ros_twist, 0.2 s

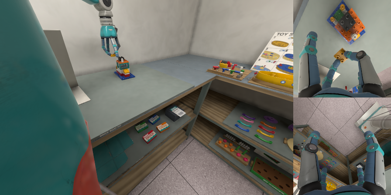R 455 -360 300, 0 0 -100, 1 100 0, 126, tips 0 -73 123, 72 0 123, 0 72 123, -72 0 123. L 354 666 168, 1 0 -100, 100 -7 1, 19, tips 0 16 123, 78 0 121, 0 -16 122, -76 0 122. Base. Head 52 34. Camera 131 69 275, 51 65 -57, 78 -62 0

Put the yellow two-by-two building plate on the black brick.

right_twist: {linear: {x: 0.000, y: 0.000, z: 0.000}, angular: {x: 0.00, y: 0.00, z: 0.00}}
right_gripper: {position: 0.126}
right_thumb: {thumb_x: 0.000, thumb_y: 0.000, thumb_z: 0.000}
right_index: {index_x: 0.000, index_y: 0.000, index_z: 0.000}
right_middle: {middle_x: 0.000, middle_y: 0.000, middle_z: 0.000}
right_ring: {ring_x: 0.000, ring_y: 0.000, ring_z: 0.000}
left_twist: {linear: {x: 0.187, y: 0.115, z: -0.002}, angular: {x: 0.01, y: 0.04, z: -0.08}}
left_gripper: {position: 0.004}
left_thumb: {thumb_x: 0.000, thumb_y: 0.000, thumb_z: 0.000}
left_index: {index_x: 0.000, index_y: 0.000, index_z: 0.000}
left_middle: {middle_x: 0.000, middle_y: 0.000, middle_z: 0.000}
left_ring: {ring_x: 0.000, ring_y: 0.000, ring_z: 0.000}
cmd_vel: {linear: {x: 0.000, y: 0.000}, angular: {z: 0.00}}
head: {pan: 0.00, tilt: 0.00}
